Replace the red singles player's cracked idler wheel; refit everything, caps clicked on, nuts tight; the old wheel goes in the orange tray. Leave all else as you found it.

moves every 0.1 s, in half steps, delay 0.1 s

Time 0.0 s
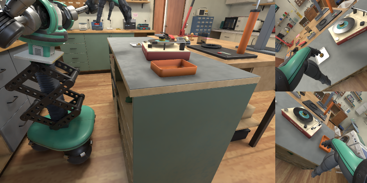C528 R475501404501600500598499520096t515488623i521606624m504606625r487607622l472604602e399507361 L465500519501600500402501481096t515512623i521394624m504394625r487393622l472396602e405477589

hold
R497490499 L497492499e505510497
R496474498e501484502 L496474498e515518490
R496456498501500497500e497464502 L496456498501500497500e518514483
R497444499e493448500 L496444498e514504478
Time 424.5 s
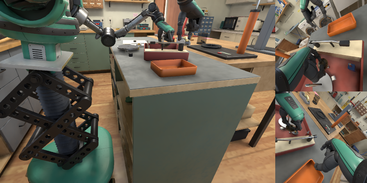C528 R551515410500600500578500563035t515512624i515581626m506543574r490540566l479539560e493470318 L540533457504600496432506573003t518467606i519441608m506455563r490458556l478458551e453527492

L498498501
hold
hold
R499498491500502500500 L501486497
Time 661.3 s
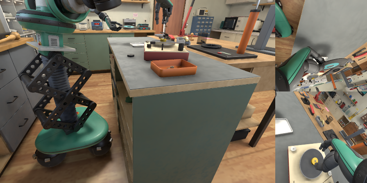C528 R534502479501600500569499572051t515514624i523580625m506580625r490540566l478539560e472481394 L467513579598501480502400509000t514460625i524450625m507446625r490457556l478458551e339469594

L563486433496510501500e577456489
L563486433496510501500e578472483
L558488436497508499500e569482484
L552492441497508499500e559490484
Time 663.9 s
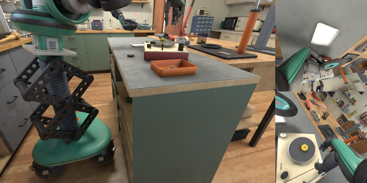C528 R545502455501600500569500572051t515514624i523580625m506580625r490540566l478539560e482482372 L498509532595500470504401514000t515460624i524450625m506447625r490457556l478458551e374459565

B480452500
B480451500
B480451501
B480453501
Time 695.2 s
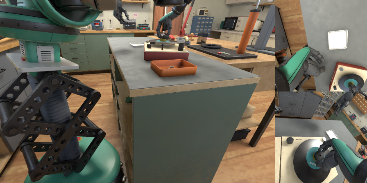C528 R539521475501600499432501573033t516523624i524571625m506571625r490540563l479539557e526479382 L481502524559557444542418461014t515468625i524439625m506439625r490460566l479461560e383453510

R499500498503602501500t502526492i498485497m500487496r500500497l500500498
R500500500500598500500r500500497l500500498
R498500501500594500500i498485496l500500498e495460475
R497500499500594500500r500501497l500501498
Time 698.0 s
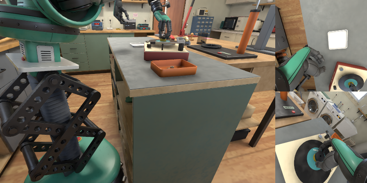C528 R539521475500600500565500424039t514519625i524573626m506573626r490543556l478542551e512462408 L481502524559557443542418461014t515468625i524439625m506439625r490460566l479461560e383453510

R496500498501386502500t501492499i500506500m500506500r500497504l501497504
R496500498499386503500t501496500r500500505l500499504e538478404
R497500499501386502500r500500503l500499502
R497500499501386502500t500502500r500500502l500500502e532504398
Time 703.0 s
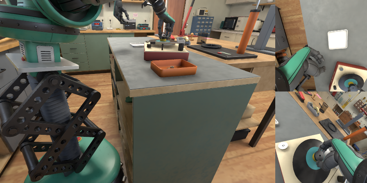C528 R539522474500600500588500547031t513523624i524569625m506568625r490541557l478541551e525465374 L481502524559557444542418460014t515468625i524439625m506439625r490460566l479461560e383453510

R496498505497608499500t508528491m499488496r499502499e472492601
R499498506497608499500
R499498506499608498500e461506599
R499498506499608498500e455510594
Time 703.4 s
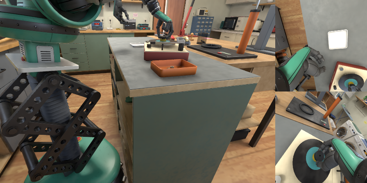C528 R538522474499600500596501472031t513522624i524569625m505567625r490543556l478542551e520463393 L481502524559557444542418460014t515468625i524439625m506439625r490460566l479461560e383453510

R501498504499606498500e445500593
R502496506499608498500e438510593
R502496506499588498500
R502496506500548500500
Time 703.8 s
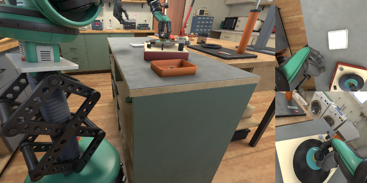C528 R538522474500600500551500414031t513523624i524570626m505568625r490543556l478542551e510465412 L481502524559557444542418460014t515468625i524439625m506439625r490460566l479461560e383453510

Rt509527491i497483495
hold
hold
R502496503501496497500t504515497i499490498m501493498
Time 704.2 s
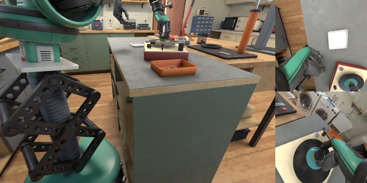C528 R538522474499600500540500408031t514523624i523570626m505568625r490543556l478542551e507468417 L481502524559557444542418460014t515468625i524439625m506439625r490460566l479461560e383453510

R502496503502492499500t500501500i501499500m500499500
R502496503500484500500t499499500i501500500m500501500
R502498503500470500500t499499500i500501500m500501500
R501498502500436500500t500498500i500502500m500502500e526466453
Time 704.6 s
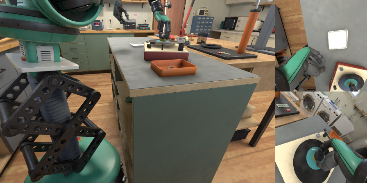C528 R538522475500600499548499412035t513521624i524572626m505570626r490543556l478542551e508467415 L481502524559557444542418461014t515468625i524439625m506439625r490460566l479461560e383453510

R500498500501406502500t500498500i500502500m500502500
R501500497501390502500t501493499i500507499m501507499r500499502l500499501
R499500498501386502500t501493500m501509499r500498506l501498505e539468408
R499500498500386500500m501507499r500499505l500499504
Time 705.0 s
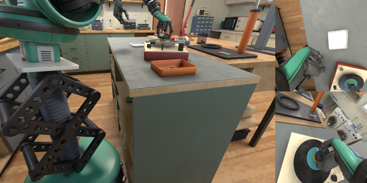C528 R538522475500600500596500470047t514515624i524578625m505578625r490542558l478540552e517458397 L481502524559557444542418461014t515468625i524439625m506439625r490460566l479461560e383453510

R497500499500386500500t501498501m501502500r500499503l500500504
R497500499501386502500t501500500r500498504l501499504e531506396
R499498498501388502500l501499504
R501500497501390502500
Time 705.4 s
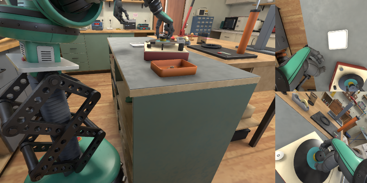C528 R538522475500600499591500541051t515514624i524580625m506580625r490540563l479539557e522458382 L481502524559557444542418461014t515468625i524439625m506439625r490460566l479461560e383453510

R502502499503392501500r500500502
R503500501504400502500r500501501l500500501e509530450
R504498502502408503500r500501501
R504498502501412502500
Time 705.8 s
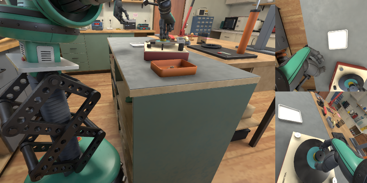C528 R538522474501600500539500592051t515514624i524580625m506580625r490540565l478539559e525464367 L481502524559557444542418461014t515468625i524439625m506439625r490460566l479461560e383453510

R501500502503412501500e511558509
R502502499501410502500e509564528
R502502499500402500500
R501502502500392500500
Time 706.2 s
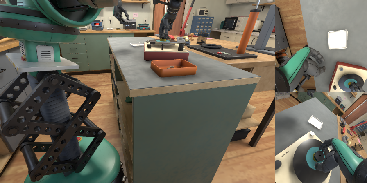C528 R539521475500600500476500597051t515514624i524580625m506580625r490540566l478539560e527474369 L481502524559557444542418461014t515468625i524439625m506439625r490460566l479461560e383453510

R499500503500386500500
R497500502500388500500
R496498501500422500500
R497498499500466500500
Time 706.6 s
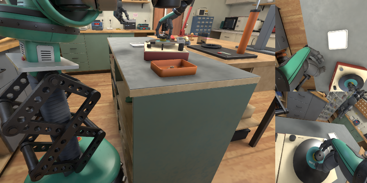C528 R538522475500600501415499552051t515514624i524580625m506580625r490540566l478539560e524480389 L481502524559557444542418461014t515468625i524439625m506439625r490460566l479461560e383453510

hold
hold
hold
hold
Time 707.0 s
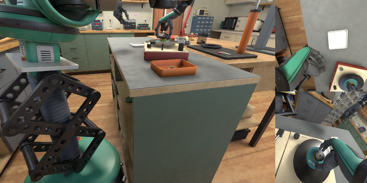C528 R538522475500600501411499546051t515514624i524580625m506580625r490540566l478539560e522480394 L481502524559557444542418460014t515468625i524439625m506439625r490460566l479461560e383453510

Rt500504500i500496500m500495500
Rt500505500i500495500
R500498500500502500500m500495500
Rt500504500i500496500m500495500
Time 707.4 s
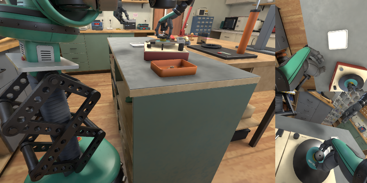C528 R538522475500600500411500546043t515517624i524576625m506576625r490540566l478539560e522480394 L481502524559557444542418461014t515468625i524439625m506439625r490460566l479461560e383453510

R500500500500502500500t500504500i500496500m500495500
Ri500496500m500495500
R499500498500502500500t500499500i500501500m500495500
R501500497500508500500t500505499i500499500m500498499
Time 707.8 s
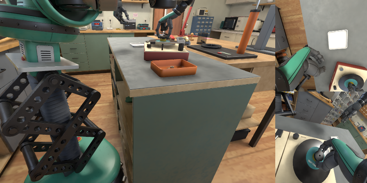C528 R538522475500600500412500548037t515519624i524573625m506570626r490540566l478539560e522480394 L481502524559557444542418461014t515468625i524439625m506439625r490460566l479461560e383453510

R502500499500540500500t501516497i499493499m500494498r500500498l501500498e517494447
R502500499500578500500t503526494i499488498m499489496r500500497
R501500497500598500500t503526493i499488497m499487495r500500497l501500497
R499500496500604500500t503526492i499488497r500500497e514482403
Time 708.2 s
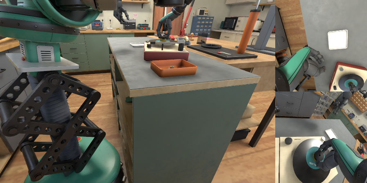C528 R539522475500600500435500576033t514523624i524571625m506570625r490540564l479539558e525479384 L481502524559557443542418461014t515468625i524439625m506439625r490460566l479461560e383453510

R496500498500602500500i498487497r500500497l501500497
R496500498500600500500r500500497
R496500501501596502500t505525493r500500497l500500498e496464466
R496500501500594500500r500501497l500500498
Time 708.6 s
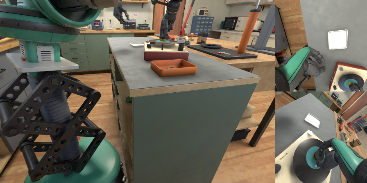C528 R539522474500600499502501600032t513524624i524571625m505569625r490540560l479539555e527475368 L481502524559557444542418461014t515468625i524439625m506439625r490460566l479461560e383453510

R496500501499594498500
R496500501499598498500t507525493r500501498l500501498
R494500502499602498500e493470551
R497500502499604498500
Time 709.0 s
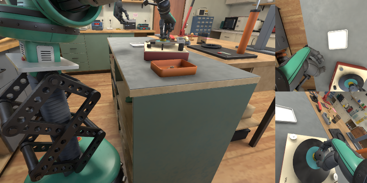C528 R539522474499600500565500576032t513524624i524571625m505569625r490541557l479540552e526468368 L481502524559557444542418461014t515468625i524439625m506439625r490460566l479461560e383453510

R497500502499606498500r500501499l500501499e483474585
R496498505497608499500
R498498504496608498500
R498498504496608498500t506525492r499502499l500501499e467500600
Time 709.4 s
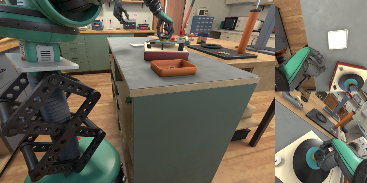C528 R538522474499600501600501501032t513523624i524571625m505569625r490542556l478541551e522464388 L481502524559557444542418460014t515468625i524439625m506439625r490460566l479461560e383453510

R499498506499608498500
R501498504499608498500e454506599
R501498504497606499500e444502596
R501496504499608498500e441510594
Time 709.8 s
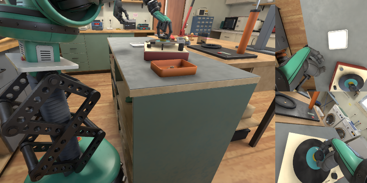C528 R538522474500600500579501439032t513523624i524571625m505569625r490543555l478542551e516465402 L481502524559557444542418460014t515468625i524439625m506439625r490460566l479461560e383453510

R501496504499588498500
R502496503499548498500t508525493
hold
hold
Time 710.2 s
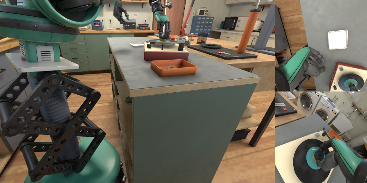C528 R538522474500600499540500408032t513524624i524571625m505569625r490543555l478542551e507468416 L481502524559557444542418461014t515468625i524439625m506439625r490460566l479461560e383453510

hold
R504496502500496500500t504514497i499492498m501493498
R503496501500492500500t500501500i500499500m500499500
R501496502500484500500t500499500i500501500m500501500
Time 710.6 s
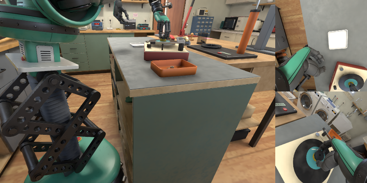C528 R538522474500600500542500409033t513523624i524572625m505570625r490543555l478542551e507468416 L481502524559557444542418461014t515468625i524439625m506439625r490460566l479461560e383453510

R501496502500470500500t500499500i500501500m500501500
R501498502500436500500t501499500i500502500m500502500e527470455
R502498499501406502500t501498500i500502500m500502500
R501498497501390502500t501492500i500507500m500508499r500499502l500499501e541458414
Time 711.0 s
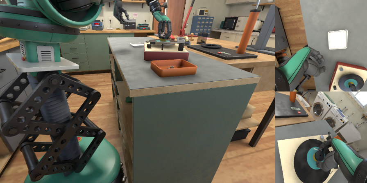C528 R538522475500600500569500428037t513521624i524574625m505573626r490543555l478542551e511464411 L481502524559557443542418461014t515468625i524439625m506439625r490460566l479461560e383453510

R499498498501386502500t501493500i500505500m501508499r500498506l501498505
R499500498500386500500m501505500r500499504l501498504
R499502498500386500500t501498500r500497504l501499506e535496399
R499500498501386502500r500498504
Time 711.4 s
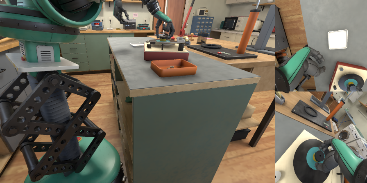C528 R538522474500600500600500501050t514514624i524579625m506580625r490542560l478540555e519458392 L481502524559557444542418461014t515468625i524439625m506439625r490460566l479461560e383453510

R499500498501388502500l500499504e524516401
R499502498501390502500l500500502
R500500500503392501500r500500502
R503498501503398501500e509530450
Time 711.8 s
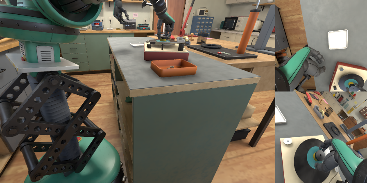C528 R538522474500600499568500573051t515514624i524579625m506580625r490539564l478539559e524461373 L481502524559557444542418461014t515468625i524439625m506439625r490460566l479461560e383453510

R504500499503406501500
R504498502501410502500r500501501
R502500503501410502500e511558512
R501500502501408502500e510564532
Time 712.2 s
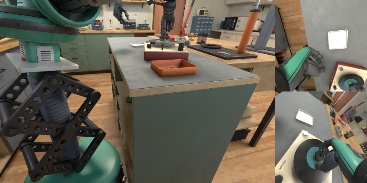C528 R538521474501600500507500600051t515514624i524579625m506580625r490540566l478539559e526468366 L481502524559557444542418461014t515468625i524439625m506439625r490460566l479461560e383453510

R502504499499400503500
R501500502500392500500
R499500503502386499500
R498498501502390499500
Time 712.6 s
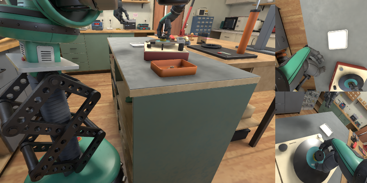C528 R539522475500600500439500579051t515514624i524579625m506580625r490540566l478539559e527479377 L481502524559557444542418460014t515468625i524439625m506439625r490460566l479461560e383453510

R496498501500426500500
R497498499498470501500
hold
R501500497499500498500
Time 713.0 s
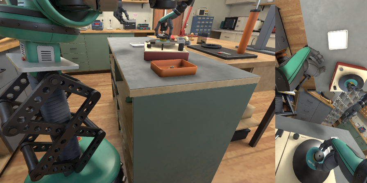C528 R538522475499600500411499546051t515514624i524579625m506580625r490540566l478539559e522480394 L481502524559557444542418461014t515468625i524439625m506439625r490460566l479461560e383453510

R500500500
Rt500502500i499498500m500498500
Rt500505500i499495500m500495500
Ri500495500
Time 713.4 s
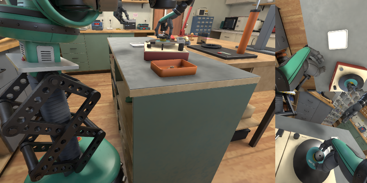C528 R538522475500600500411500546049t515515624i524578625m506579625r490540566l478539559e522480395 L481502524559557444542418461014t515468625i524439625m506439625r490460566l479461560e383453510

R502500499500502500500t500505500i500495500m500495500
Rt500504500i500495500m500495500
R500500500500502500500t500504500i500495500m500495500
R500498500500502500500i500499500m500495500
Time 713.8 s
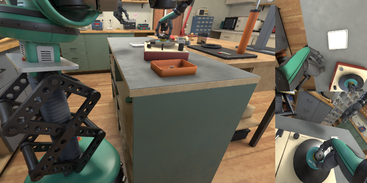C528 R538522475500600500412500547038t515520624i524573626m506572625r490540566l478539559e522480395 L481502524559557444542418461014t515468625i524439625m506439625r490460566l479461560e383453510

Rt500499500i500501500m500495500e499492496
R500500500500506500500t500504499i499496499m500498499
R501500497500538500500t501515497i499490498m500494497r500500498l501500498
R501500497500574500500t501518496i499489498m500493497r500500497
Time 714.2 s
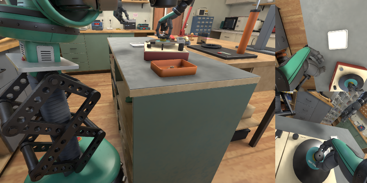C528 R538522475500600500417500556035t515520624i524571625m506570625r490540566l478539559e524480390 L481502524559557444542418461014t515468625i524439625m506439625r490460566l479461560e383453510

R502500496500598500500t502519496m500492498r500500497l501500497e524490389
R501500497500604500500t502521495i498488497m500491497r500500497
R499500498502604499500t503523494i498487497m500489496r500500497l501500498
R499500498502600499500t503526492i498485496m500487495r500500497l500500498
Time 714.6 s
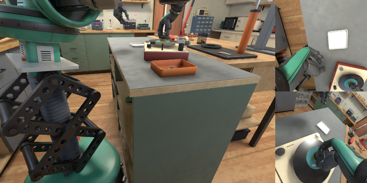C528 R539522475500600499474501597033t514522624i524571625m506570625r490540562l479540556e527477371 L481502524559557444542418461014t515468625i524439625m506439625r490460566l479461560e383453510

R499500498500596500500t503527492i498485496r500500497l500500498e497466463
R496500498500594500500l500500498
R496500498500594500500r500501497l500501498
R497500499500598500500e494466523
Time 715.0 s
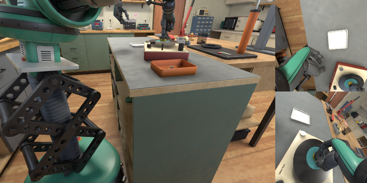C528 R539522474500600500533500594033t514523624i524571625m506570625r490540559l479540553e527472366 L481502524559557444542418461014t515468625i524439625m506439625r490460566l479461560e383453510

R497500499497602499500
R497500499497604499500t505526492r500501499l500501498
R497500499497606499500e488476581
R496500501496608498500
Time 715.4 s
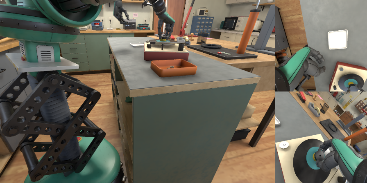C528 R539522474499600501587500549033t514522624i524571625m506570625r490541557l478541551e525466374 L481502524559557444542418461014t515468625i524439625m506439625r490460566l479461560e383453510

R497500502496608498500r499501499
R497498502496608498500e467496600
R498498501499608498500
R498498501497608499500e456508595
